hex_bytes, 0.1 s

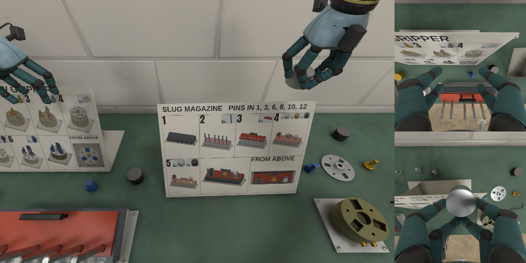R 236 207 327, 1 99 10, 100 -1 0, 42, tips 18 -28 130, 19 31 131, -19 5 130, -19 -3 131. L -412 263 342, 0 100 1, 100 0 0, 64, tips 18 40 131, 19 -40 131, -19 -40 131, -19 40 131. Base. Head 0 50. Camera 552, 0 77 64, 100 0 0

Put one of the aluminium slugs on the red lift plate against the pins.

7956ED80D7FD827803C138008008008008008008008008008008008008007FC8018008008006D8800800800800800800800800800800800800800800800800800
